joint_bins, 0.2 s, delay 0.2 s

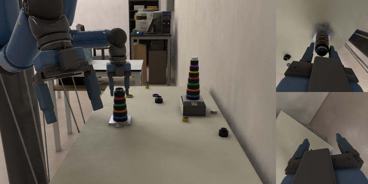R joints 30 -8 132 0 -100 0, 396 -399 278, 36 -21 -91, -50 -87 0, 94. L joints -15 -29 125 0 -96 -46, 254 171 132, 0 0 -100, -87 -49 0, 52. Torso joints 831. Base. Camera 689 -862 480, -31 90 -30, 95 32 -1

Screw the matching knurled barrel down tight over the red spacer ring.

128 128 128 128 128 128 255 128 128 128 128 128 213 140 128 128 128 128
